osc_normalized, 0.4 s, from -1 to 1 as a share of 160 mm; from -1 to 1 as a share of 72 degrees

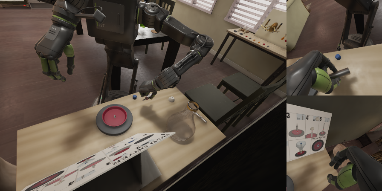R 561 13 1091, -1 -1 -100, 96 -27 0, 19, tips 15 30 124, 24 64 125, 6 64 125, -10 40 66, -21 39 59. L 355 297 861, -8 17 -98, 43 90 12, 5, tips 15 -33 123, 16 -60 125, 7 -45 62, -10 -43 56, -22 -42 51. Base. Camera 869 276 1379, -70 -1 -71, -15 98 13

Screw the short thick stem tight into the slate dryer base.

[0.000, 0.000, 0.000, 0.000, 0.000, 0.000, 0.59, 0.000, 0.000, 0.000, 0.000, 0.000, 0.000, 0.000, 0.000, 0.000, 0.000, 0.000, 0.000, 0.000, 0.000, 0.000, 0.120, -0.158, 0.205, -0.024, -0.181, 0.114, 1.00, 0.000, 0.000, 0.000, 0.000, 0.000, 0.000, 0.000, 0.000, 0.000, 0.000, 0.000, 0.000, 0.000, 0.000, 0.000, 0.000, 0.000, 0.000]
